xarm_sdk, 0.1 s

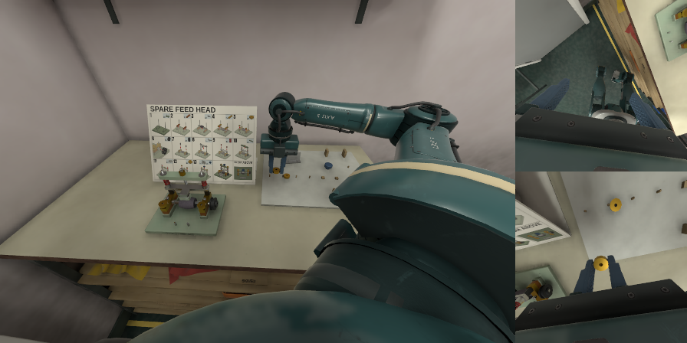R 384 -406 962, 0 1 -100, -71 -70 -1, 25. L 305 177 1165, 0 0 -100, 0 -100 0, 110. Base. Head -42 40. Camera 92 -57 1329, 57 -51 -64, -67 -74 0
right.set_servo_cartesian([383.7, -405.8, 962.4, -179.6, 0.5, -45.3])
right.set_gripper_position(191)
left.set_servo_cartesian([304.9, 177.2, 1164.9, 180.0, -0.1, 0.1])
left.set_gripper_position(850)
base.move(0.0, 0.0, 0.0)
head.move(-42.1, 39.9)

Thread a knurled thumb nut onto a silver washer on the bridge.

right.set_servo_cartesian([415.0, -354.7, 980.4, -179.1, 0.5, -41.8])
right.set_gripper_position(4)
left.set_servo_cartesian([305.0, 177.3, 1164.5, 179.9, 0.0, 0.1])
base.move(-0.1, -0.1, 0.0)
head.move(-42.0, 40.0)
